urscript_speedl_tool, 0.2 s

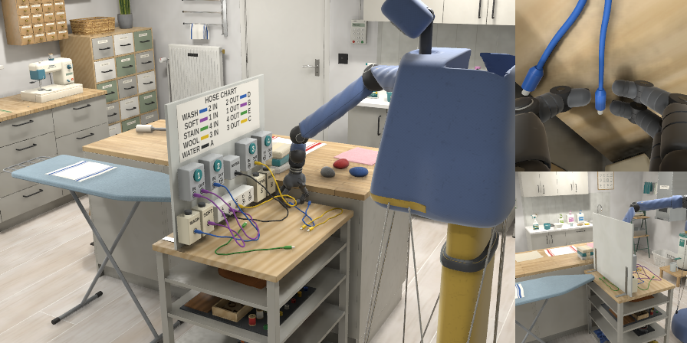R 137 1129 2840, -10 99 11, -91 -5 -41, 25, tips 0 -25 158, 15 23 160, -15 23 160. Base. Camera 1134, -1 32 95, 100 2 0

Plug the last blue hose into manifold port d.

speedl(in_tool([0.005, -0.015, 0.004, 0.08, 0.02, -0.19]), a=5)
rq_move(211)
set_thumb([0.000, 0.000, 0.000])
set_index([0.000, 0.000, 0.000])
set_middle([0.000, 0.000, 0.000])
set_base([0.000, 0.000, 0.00])
